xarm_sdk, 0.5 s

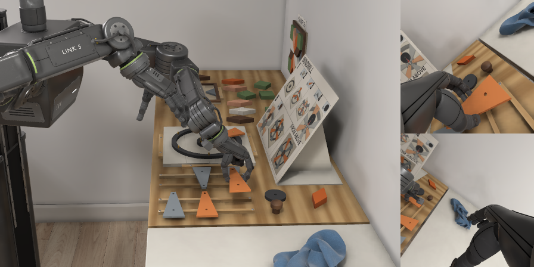R 451 -279 320, 0 0 -100, 100 0 0, 81, tips 13 -10 103, 18 89 104, 3 90 105, -11 90 102, -24 88 86. L 599 -56 70, 1 -1 -100, -96 -29 -1, 30, tips 12 -17 104, 20 -61 105, 6 -59 105, -8 -34 50, -18 -33 46. Base. Camera 693 -1381 787, -13 90 -41, 99 15 1
right.set_servo_cartesian([451.0, -279.2, 320.5, 180.0, -0.2, 90.1])
right.set_gripper_position(850)
right.move_thumb(12.6, -10.4, 103.3)
right.move_index(17.7, 89.0, 104.3)
right.move_middle(3.3, 89.6, 105.3)
right.move_ring(-10.5, 89.9, 102.2)
right.move_little(-23.7, 87.8, 85.8)
left.set_servo_cartesian([599.3, -55.7, 69.7, -179.5, -0.6, -73.1])
left.set_gripper_position(314)
left.move_thumb(12.5, -17.2, 104.2)
left.move_index(20.2, -60.5, 105.3)
left.move_middle(5.8, -58.5, 104.9)
left.move_ring(-7.9, -33.9, 50.3)
left.move_little(-17.5, -32.9, 45.6)
base.move(0.0, 0.0, 0.0)

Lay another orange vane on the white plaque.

right.set_servo_cartesian([450.9, -279.1, 320.7, 180.0, -0.1, 90.1])
right.move_thumb(12.5, -10.3, 103.3)
left.set_servo_cartesian([548.3, 60.5, 81.4, -180.2, -0.4, -75.5])
left.set_gripper_position(161)
left.move_thumb(13.7, -30.7, 101.6)
left.move_index(19.5, -53.3, 104.3)
left.move_middle(5.5, -52.6, 103.0)
left.move_ring(-8.4, -34.4, 48.1)
left.move_little(-17.6, -33.9, 43.7)
